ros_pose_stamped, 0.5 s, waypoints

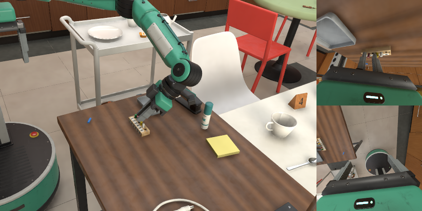R 568 104 1058, 0 0 -100, 0 -100 0, 110. L 612 464 811, -30 -51 -80, 86 -50 0, 18. Camera 1239 84 1386, -66 47 -58, 52 85 8
right_pose: {position: {x: 0.5683, y: 0.1042, z: 1.0583}, orientation: {x: 1.000, y: 0.000, z: -0.001, w: 0.001}}
right_gripper: {position: 0.1100}
left_pose: {position: {x: 0.6118, y: 0.4641, z: 0.8113}, orientation: {x: 0.823, y: 0.473, z: -0.272, w: 0.157}}
left_gripper: {position: 0.0181}

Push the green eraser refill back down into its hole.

right_pose: {position: {x: 0.5685, y: 0.1042, z: 1.0581}, orientation: {x: 1.000, y: 0.000, z: 0.000, w: 0.000}}
left_pose: {position: {x: 0.6136, y: 0.4682, z: 0.8238}, orientation: {x: 0.823, y: 0.473, z: -0.272, w: 0.158}}
left_gripper: {position: 0.0155}
